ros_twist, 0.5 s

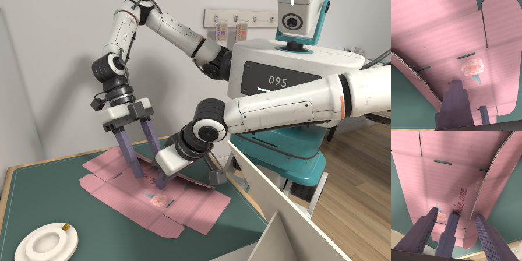R 434 -186 46, 4 54 -84, -99 -7 -9, 70. L 438 -140 18, -4 -50 -86, 99 -10 1, 0. Base. Camera 779 184 433, -72 -49 -49, -59 80 6

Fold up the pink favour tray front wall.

right_twist: {linear: {x: 0.009, y: 0.002, z: -0.022}, angular: {x: 0.00, y: 0.00, z: 0.00}}
right_gripper: {position: 0.070}
left_twist: {linear: {x: 0.000, y: 0.000, z: 0.000}, angular: {x: 0.00, y: 0.00, z: 0.00}}
left_gripper: {position: 0.000}
cmd_vel: {linear: {x: 0.000, y: 0.000}, angular: {z: 0.000}}
